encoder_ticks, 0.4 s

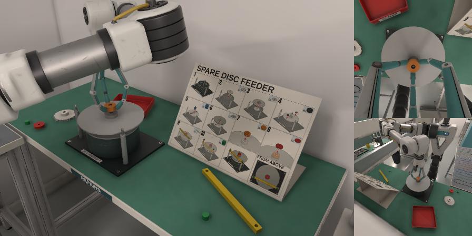R joints 107 34 -103 100 -79 84 -1, 481 -59 155, 0 0 -100, -41 -91 0, 32, tips 0 -21 198, 20 12 199, -20 11 199. Torso joints 369. Base. Camera -64 -774 627, 67 54 -51, 62 -78 0
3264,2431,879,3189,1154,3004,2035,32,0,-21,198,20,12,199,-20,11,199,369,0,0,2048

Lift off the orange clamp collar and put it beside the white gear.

3295,2364,899,3124,1199,3034,2179,17,0,-15,197,12,6,196,-10,6,196,369,0,0,2048
